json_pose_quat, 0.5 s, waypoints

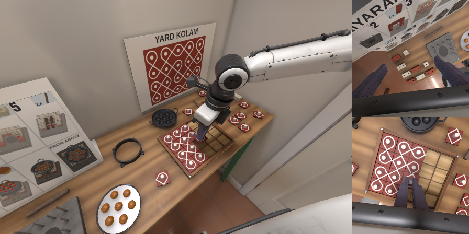R 411 -193 57, 13 7 -99, 52 -85 1, 10. L 275 430 238, 0 0 -100, 0 -100 0, 128. Base. Head -16 45. Camera 148 -22 451, 68 -19 -71, -27 -96 0
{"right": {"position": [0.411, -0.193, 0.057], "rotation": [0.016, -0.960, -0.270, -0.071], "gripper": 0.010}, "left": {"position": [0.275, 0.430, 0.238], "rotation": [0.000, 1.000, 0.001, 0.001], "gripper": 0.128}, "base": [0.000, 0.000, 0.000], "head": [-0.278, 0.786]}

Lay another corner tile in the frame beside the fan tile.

{"right": {"position": [0.405, -0.193, 0.048], "rotation": [0.019, -0.958, -0.277, -0.067], "gripper": 0.000}, "left": {"position": [0.276, 0.430, 0.238]}}
